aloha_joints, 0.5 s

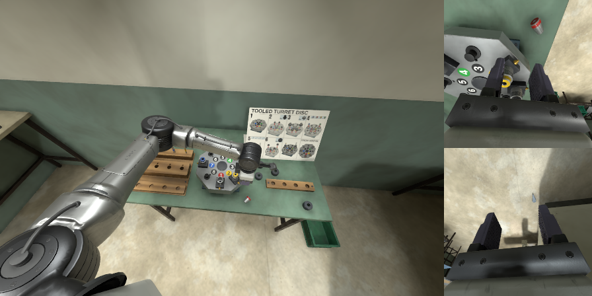R joints 108 89 -90 132 102 -103 6, 322 -411 401, 0 0 -100, 62 -79 0, 61. L joints 72 37 -90 102 73 -81 6, 501 151 161, 1 -2 -100, -87 -50 0, 41. Torso joints 432. Base. Head 40 54. Camera 216 47 767, 46 38 -80, 64 -77 0
[1.251, 0.649, -1.567, 1.783, 1.277, -1.418, 0.101, 0.44, 1.886, 1.559, -1.579, 2.304, 1.782, -1.794, 0.105, 0.64, 0.432, 0.000, 0.000, 0.000, 0.696, 0.934]

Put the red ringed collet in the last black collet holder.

[1.275, 0.593, -1.642, 1.732, 1.303, -1.345, -0.514, 0.44, 1.888, 1.559, -1.577, 2.303, 1.786, -1.798, 0.105, 0.64, 0.431, 0.000, 0.000, 0.001, 0.694, 0.935]
